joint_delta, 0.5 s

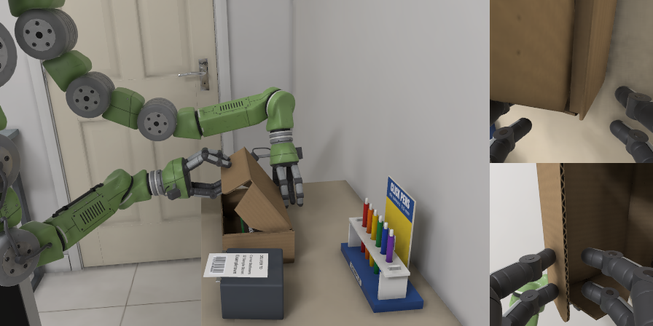R joints -59 -9 -2 106 67 68 69, 479 47 157, 99 0 11, 11 0 -99, 22, tips 19 -21 146, 18 17 146, -18 17 146, -18 -20 145. L joints -1 28 25 48 163 119 55, 635 93 44, 5 -39 -92, 0 92 -39, 80, tips 19 48 147, 18 -48 146, -18 -47 147, -18 47 147. Torso joints 690. Base. Camera 444 -904 535, 8 93 -35, 99 -9 -4

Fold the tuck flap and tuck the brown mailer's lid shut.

R502501501500504499498517t499491500i500507500m500507500r500493502 L499497501502499501497499t500500500i500501500m500500500r500500500 B500500500
